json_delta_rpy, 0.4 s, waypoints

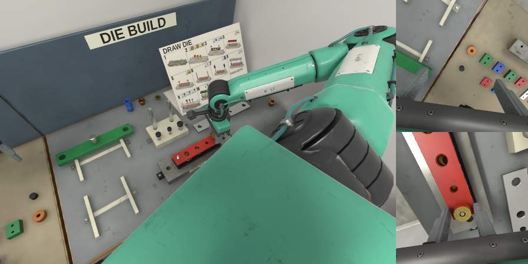R 358 -421 78, 0 0 -100, 91 -41 0, 38. L 600 141 253, 0 0 -100, -15 99 0, 110. Base. Head -47 53. Camera 106 -56 684, 41 -44 -80, -73 -69 0

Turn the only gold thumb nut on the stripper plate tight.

{"right": {"position": {"x": 0.2, "y": -0.2, "z": 0.8}, "rotation": {"roll": 0.0, "pitch": 0.0, "yaw": -0.2}, "grip": 0.00}, "left": {"position": {"x": -0.1, "y": 0.4, "z": 0.0}}, "base": {"forward": 0.4, "left": 0.0, "turn_left": 0.0}, "head": {"pan": 0.2, "tilt": -0.1}}
